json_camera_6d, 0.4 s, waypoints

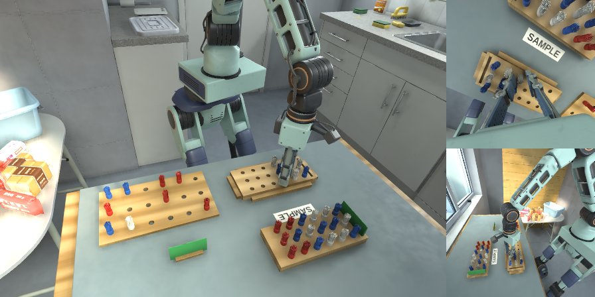R 168 70 726, -3 78 62, -44 55 -71, 28. Base. Camera 563, 4 -78 -63
{"arm": {"position": [0.168, 0.070, 0.726], "rotation": [0.899, 0.296, -0.323, -0.437, 0.549, -0.713], "gripper": 0.028}, "base": [0.000, 0.000, 0.000]}

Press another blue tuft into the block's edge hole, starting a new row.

{"arm": {"position": [0.168, 0.064, 0.721], "rotation": [0.904, 0.290, -0.313, -0.425, 0.550, -0.719], "gripper": 0.030}, "base": [0.000, 0.000, 0.000]}
